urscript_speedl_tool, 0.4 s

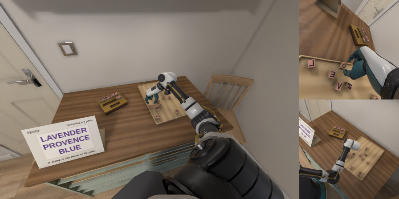R 20 558 552, 0 100 1, -100 0 1, 17, tips 15 24 124, 15 70 125, 6 43 74, -10 40 66, -22 39 60. Base. Head -40 42. Camera 1470, 1 69 72, 100 -1 0

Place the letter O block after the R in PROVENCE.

speedl(in_tool([0.005, 0.006, 0.025, 0.00, 0.00, -0.02]), a=5)
rq_move(209)
set_thumb([0.000, 0.000, 0.000])
set_index([0.000, 0.000, 0.000])
set_middle([0.000, 0.000, 0.000])
set_ring([0.000, 0.000, 0.000])
set_little([0.000, 0.000, 0.000])
set_base([0.000, 0.000, 0.000])
set_head([0.00, 0.00])
